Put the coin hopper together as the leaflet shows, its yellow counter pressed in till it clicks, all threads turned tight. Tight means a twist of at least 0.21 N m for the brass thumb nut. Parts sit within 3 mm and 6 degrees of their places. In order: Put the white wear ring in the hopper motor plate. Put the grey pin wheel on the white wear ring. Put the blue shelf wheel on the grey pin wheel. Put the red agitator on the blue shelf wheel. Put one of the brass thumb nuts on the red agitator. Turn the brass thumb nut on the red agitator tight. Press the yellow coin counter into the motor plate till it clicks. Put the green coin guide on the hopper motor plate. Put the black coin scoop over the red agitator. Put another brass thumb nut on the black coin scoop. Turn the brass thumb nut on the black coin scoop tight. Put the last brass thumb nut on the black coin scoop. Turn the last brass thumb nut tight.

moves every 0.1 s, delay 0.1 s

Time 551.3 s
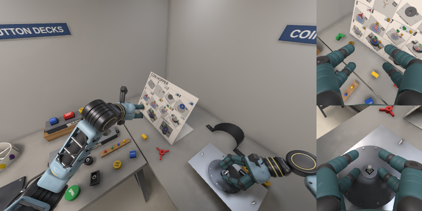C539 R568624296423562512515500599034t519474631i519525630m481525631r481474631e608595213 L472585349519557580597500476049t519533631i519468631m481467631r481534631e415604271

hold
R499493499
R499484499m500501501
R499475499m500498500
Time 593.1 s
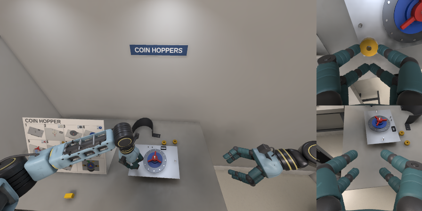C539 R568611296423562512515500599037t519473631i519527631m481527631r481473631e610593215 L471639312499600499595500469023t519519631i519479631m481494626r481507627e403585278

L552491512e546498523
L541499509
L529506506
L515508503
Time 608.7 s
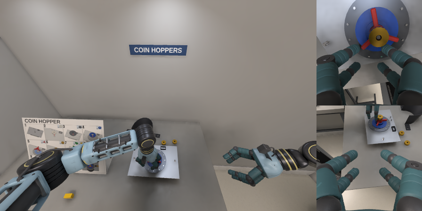C539 R568610296422562512515500599037t519473631i519527631m481527631r481473631e610593215 L488643313500600501595500469033t519526632i519476631m481476631r481524631e417590284

L534500519t500499500
L527500535
L510499536
L489499523i500510499
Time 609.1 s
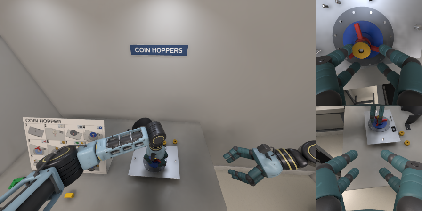C539 R568610296423562512515500599037t519473631i519527631m481527631r481473631e610593215 L498643319499600499595500469040t519524631i519467632m481476631r481524631e427590287

L472499503i500507499e476496496
L464499478i500503500
L471499464i500501500
L489500460
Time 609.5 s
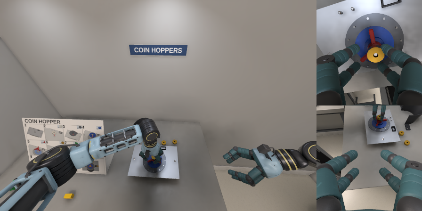C539 R568611296422562512515500599037t519473631i519527631m481527631r481473631e609593214 L490643319501600501595499469039t520531632i519476631m481476631r481524631e422589286

L507500471t498490498
L526500495t499494499
L533500519t500499500
L527500536
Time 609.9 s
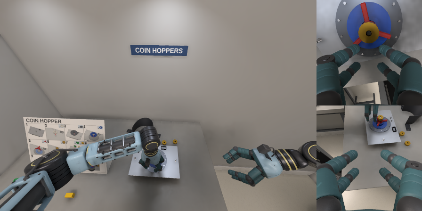C539 R568610296423562512515500599037t519473631i519527631m481527631r481473631e611593215 L494644313500600500595500469031t518523631i519476631m481476631r481524631e421591285

L511499533
L493499510i500510498
L482499489t500502500i500506498m500498500r500503501e478499495
L482499483i500500499
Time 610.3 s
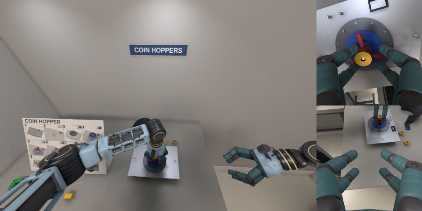C539 R568611296422562512515500599037t519473631i519527631m481527631r481473631e609593214 L496644320500600499595500469032t519524631i519475631m481476631r481524631e428589287

hold
Lr500501500
hold
hold
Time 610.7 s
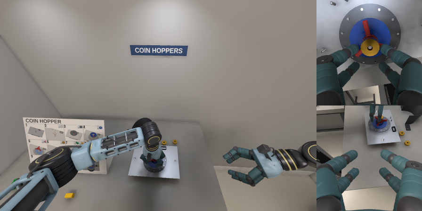C539 R568611296423562512515500599037t519473631i519527631m481527631r481473631e610593215 L493644317500600500595500469035t519526631i519474631m481474631r481526631e423590286

L499499499
hold
hold
hold
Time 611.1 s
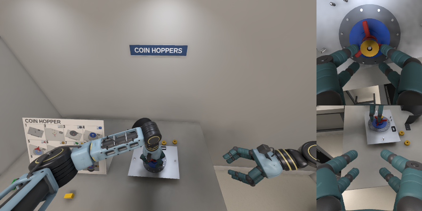C539 R568611296423562512515500599037t519473631i519527631m481527631r481473631e610593215 L493644317500600500595500469035t519526631i519474631m481474631r481526631e423589286

hold
hold
L499500499
L498500499
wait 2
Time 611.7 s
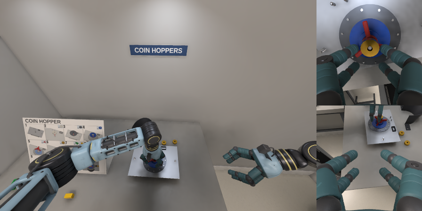C539 R568611296422562512515500599037t519473631i519527631m481527631r481473631e610593215 L493644317500600500595500469035t519526631i519474631m481474631r481526631e423589286

hold
L500500499t500501500
L501499499
hold
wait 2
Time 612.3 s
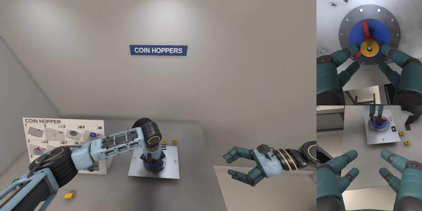C539 R568611296422562512515500599037t519473631i519527631m481527631r481473631e610593215 L493644317500600500595500469036t519526631i519474631m481474631r481526631e423590286

L499500499
Lt500493500i500505501m500506500r500494500
Lt500496499i500503500m500504499r500496499
Lt500489496i500516495m500517495r500483495
Lt500494500i500505500m500505500r500495500
Lt500501501i500499501m500503501r500497501
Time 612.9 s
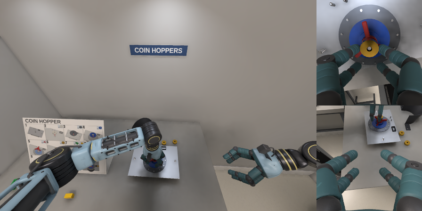C539 R568611296422562512515500599037t519473631i519527631m481527631r481473631e610593215 L493644317500600500595500469026t519521630i519479631m481479630r481520630e423590286

Li500498501m500500502r500500502
Lt500492497i500515495m500512496r500488496
Lt500481492i500530487m500526487r500474487
L499500499500502500500t500473487i500539478m500534478r500466478
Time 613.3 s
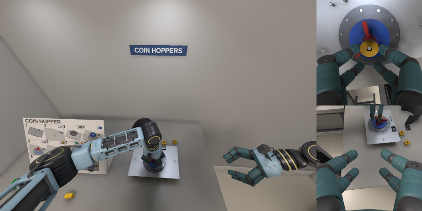C539 R568611296422562512515500599037t519473631i519527631m481527631r481473631e610593215 L493644317500600500595500469025t519521631i519479631m481485630r481515630e423590286

L499499499500508500500m500525483r500475483
L497499500500514500500i500538478m500524484
L496499500500519500500
L496499501500520500500
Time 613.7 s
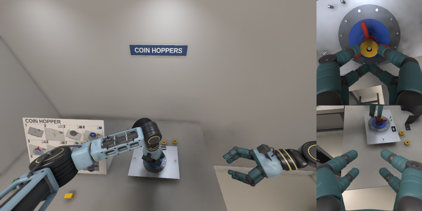C539 R568611296422562512515500599037t519473631i519527631m481527631r481473631e610593215 L493644317500600500592500462021t519518630i519481631m481495626r481505626e423589286

L497499500500515500500
L498499500
hold
hold
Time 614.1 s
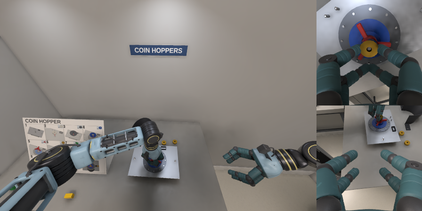C539 R568611296422562512515500599037t519473631i519527631m481527631r481473631e610593215 L492644318499600500584500446021t520518630i519481631m481495626r481505626e422588287

hold
L498499500500508499500
L497499500500516499500
L497499501500521500500
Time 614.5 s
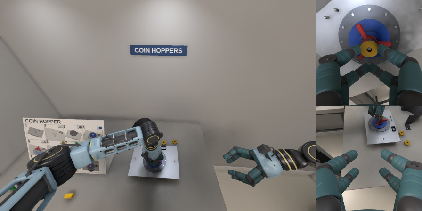C539 R568611296422562512515500599037t519473631i519527631m481527631r481473631e610593215 L492644318500600500581500442021t520518630i519481631m481495626r481505626e422588287

L497499501501522500500
L498499501501516500500
L498499500
hold
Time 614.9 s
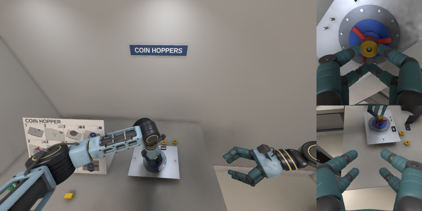C539 R568611296423562512515500599037t519473631i519527631m481527631r481473631e610593215 L491644319500600500567500426021t520518630i519481631m481495626r481505626e422587287

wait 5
L499498498i501538478
Li501538478
Li501538478
Lt498476489i502538478
